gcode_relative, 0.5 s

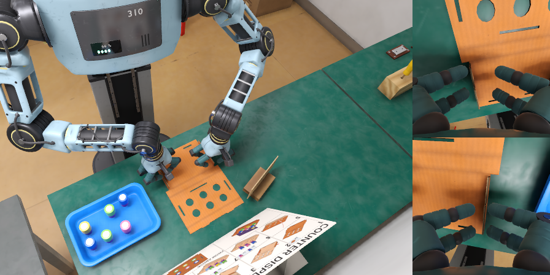R 298 30 30, 1 16 -99, 25 -96 -16, 14, tips 19 -15 109, 19 16 109, -19 15 109, -19 -16 109. L 311 186 32, 1 -14 -99, 4 -99 14, 32, tips 19 24 109, 19 -24 109, -19 -24 109, -19 24 109. Base. Camera 749 -89 974, -47 27 -84, 37 92 9

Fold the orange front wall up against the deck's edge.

T1 G91 G1 X-14.8 Y19.4 Z1.7 A7.6 B-11.8 C12.7 S0.0
T1 M100 (thumb) 0.0 7.8 0.1
T1 M100 (index) 0.0 -7.1 -0.1
T1 M100 (middle) 0.0 -7.2 0.0
T1 M100 (ring) 0.0 7.2 0.0
T2 G91 G1 X27.1 Y-11.7 Z0.3 A0.3 B0.0 C-19.2 S32.0
